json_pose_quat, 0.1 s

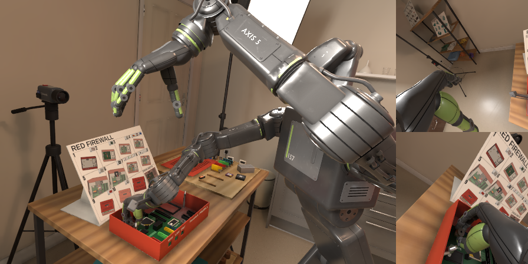R 602 -137 35, 8 -11 -99, 62 -77 13, 10, tips 9 31 124, 24 55 125, 6 57 126, -9 40 61, -20 39 55. L 578 122 478, 0 0 -100, -100 0 0, 96, tips 15 12 123, 21 -106 124, 4 -106 125, -13 -107 122, -28 -104 102. Base. Camera 610 605 568, -26 -93 -25, -97 24 11
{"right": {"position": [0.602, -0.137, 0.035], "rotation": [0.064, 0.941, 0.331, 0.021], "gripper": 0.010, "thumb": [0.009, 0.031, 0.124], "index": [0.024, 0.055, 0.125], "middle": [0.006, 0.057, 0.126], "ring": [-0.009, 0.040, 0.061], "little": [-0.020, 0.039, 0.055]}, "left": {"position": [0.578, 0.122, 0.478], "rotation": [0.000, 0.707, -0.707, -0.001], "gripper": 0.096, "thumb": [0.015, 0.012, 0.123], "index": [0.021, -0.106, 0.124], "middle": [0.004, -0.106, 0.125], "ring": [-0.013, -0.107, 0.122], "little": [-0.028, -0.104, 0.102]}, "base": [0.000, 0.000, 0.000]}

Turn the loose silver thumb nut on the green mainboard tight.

{"right": {"position": [0.602, -0.137, 0.036], "rotation": [0.071, 0.980, 0.184, 0.011], "gripper": 0.000, "thumb": [0.021, 0.057, 0.115], "index": [0.022, 0.046, 0.121], "middle": [0.005, 0.043, 0.119], "ring": [-0.009, 0.040, 0.058], "little": [-0.021, 0.039, 0.054]}}
